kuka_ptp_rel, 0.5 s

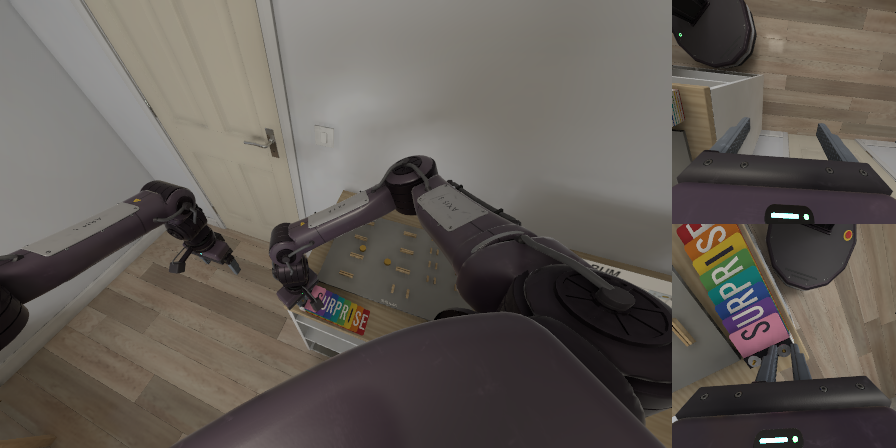R joints 74 19 -110 94 -66 -17 -38, 391 -47 64, 0 0 -100, -37 93 0, 18. L joints 83 20 -105 63 -71 2 89, 573 139 134, 0 0 -100, 71 70 0, 96. Torso joints 899. Base. Head -26 52. Camera 126 -32 753, 56 -27 -79, -44 -90 0

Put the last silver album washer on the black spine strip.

R: PTP_REL {A1 -0.53, A2 -0.34, A3 -0.29, A4 -0.87, A5 0.59, A6 -0.18, A7 -0.53}
R: GRIP(16.2)
L: PTP_REL {A1 -0.01, A2 -0.04, A3 -0.01, A4 -0.10, A5 0.00, A6 0.04, A7 -0.05}
